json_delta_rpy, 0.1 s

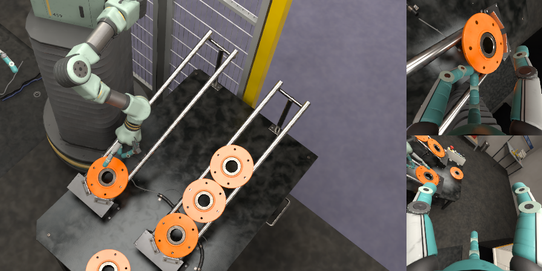R 472 -126 554, 70 53 -49, 67 -71 19, 142, tips 0 -82 147, 71 41 147, -71 41 147. L 463 274 167, 38 -21 -90, 79 -43 43, 55, tips 0 86 146, 8 -5 147, -9 -5 147. Base. Camera 1279 578 2052, -45 -1 -89, -19 98 9

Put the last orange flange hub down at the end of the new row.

{"left": {"position": {"x": 0.0, "y": -0.1, "z": -15.6}, "rotation": {"roll": 0.2, "pitch": 0.3, "yaw": 0.0}, "grip": 0.38}}
